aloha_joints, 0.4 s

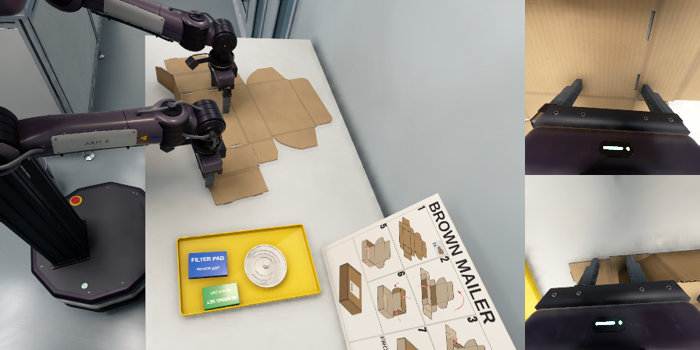R joints -13 0 -5 95 4 -82 0, 374 -198 870, 1 0 -100, -2 100 0, 50. L joints 14 -7 -18 63 13 -78 7, 495 74 865, 2 0 -100, 0 100 0, 110. Torso joints 945. Base. Camera 242 -641 1589, 32 46 -83, 92 -35 16
[0.246, -0.130, -0.321, 1.102, 0.222, -1.356, 0.125, 1.00, -0.228, 0.008, -0.090, 1.659, 0.067, -1.426, 0.005, 0.45, 0.945, 0.000, 0.000, 0.000]

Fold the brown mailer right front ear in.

[0.248, -0.135, -0.312, 1.068, 0.216, -1.322, 0.126, 1.00, -0.071, 0.000, -0.248, 1.513, 0.134, -1.437, 0.098, 0.45, 0.944, 0.000, 0.000, 0.000]
